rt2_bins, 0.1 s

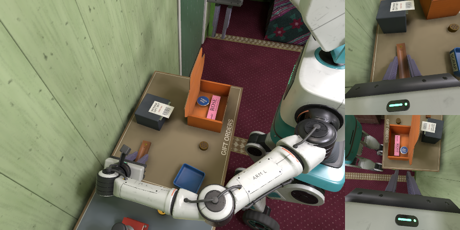R 458 -132 246, -5 34 -94, 99 10 -2, 28. L 541 398 18, 14 -67 -73, -98 -20 0, 33. Base. Camera 210 677 842, 31 -50 -81, -88 -47 -4

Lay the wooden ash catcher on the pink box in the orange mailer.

0 128 128 128 128 128 128 199 128 129 135 128 128 128 202 128 128 128
